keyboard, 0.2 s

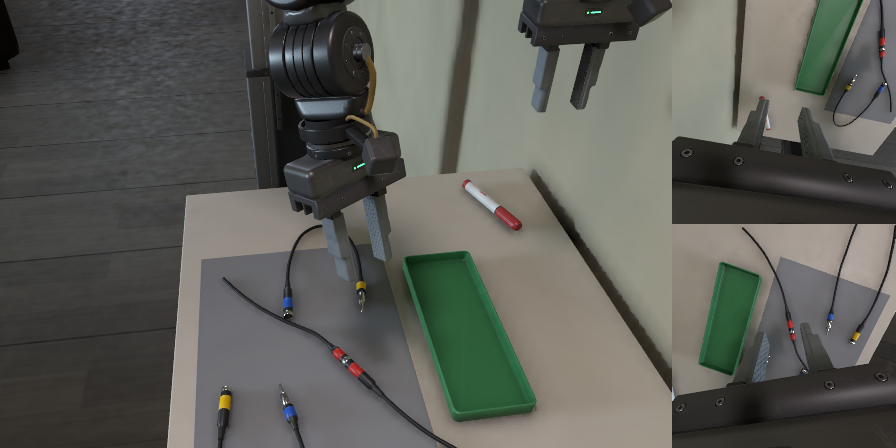R 28 435 478, 20 95 -24, -77 0 -64, 38. L 252 336 636, 0 100 0, -99 0 -14, 36. Camera 634, 0 63 77, 100 0 0

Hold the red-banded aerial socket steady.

R> d1 f23 w1 L> f22
